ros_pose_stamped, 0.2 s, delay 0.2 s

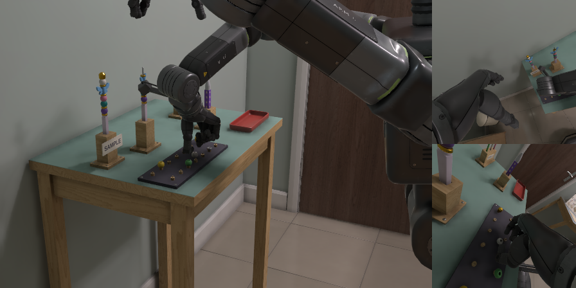R 517 -157 17, 0 0 -100, -21 -98 0, 14, tips 17 26 107, 18 67 108, 6 44 74, -10 40 66, -21 39 59. L 501 55 377, 0 0 -100, -100 0 0, 96, tips 15 12 123, 21 -106 124, 4 -106 125, -13 -107 122, -28 -104 102. Camera 155 1012 507, 24 -90 -36, -96 -26 1
right_pose: {position: {x: 0.5168, y: -0.1567, z: 0.0166}, orientation: {x: -0.995, y: 0.104, z: 0.001, w: 0.001}}
right_gripper: {position: 0.0144}
right_thumb: {thumb_x: 0.0174, thumb_y: 0.0260, thumb_z: 0.1068}
right_index: {index_x: 0.0175, index_y: 0.0672, index_z: 0.1078}
right_middle: {middle_x: 0.0062, middle_y: 0.0435, middle_z: 0.0742}
right_ring: {ring_x: -0.0096, ring_y: 0.0403, ring_z: 0.0657}
right_little: {little_x: -0.0213, little_y: 0.0387, little_z: 0.0594}
left_pose: {position: {x: 0.5014, y: 0.0546, z: 0.3767}, orientation: {x: 0.708, y: -0.707, z: -0.001, w: 0.001}}
left_gripper: {position: 0.0960}
left_thumb: {thumb_x: 0.0150, thumb_y: 0.0120, thumb_z: 0.1231}
left_index: {index_x: 0.0211, index_y: -0.1056, index_z: 0.1242}
left_middle: {middle_x: 0.0040, middle_y: -0.1062, middle_z: 0.1253}
left_ring: {ring_x: -0.0125, ring_y: -0.1069, ring_z: 0.1215}
left_little: {little_x: -0.0281, little_y: -0.1044, little_z: 0.1022}

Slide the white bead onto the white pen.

right_pose: {position: {x: 0.5172, y: -0.1564, z: 0.0077}, orientation: {x: -0.995, y: 0.104, z: 0.001, w: 0.001}}
right_thumb: {thumb_x: 0.0175, thumb_y: 0.0260, thumb_z: 0.1067}
right_index: {index_x: 0.0175, index_y: 0.0678, index_z: 0.1075}
right_middle: {middle_x: 0.0062, middle_y: 0.0438, middle_z: 0.0739}
right_ring: {ring_x: -0.0097, ring_y: 0.0402, ring_z: 0.0657}
right_little: {little_x: -0.0211, little_y: 0.0388, little_z: 0.0595}
left_pose: {position: {x: 0.5015, y: 0.0545, z: 0.3767}, orientation: {x: 0.708, y: -0.707, z: -0.001, w: 0.001}}
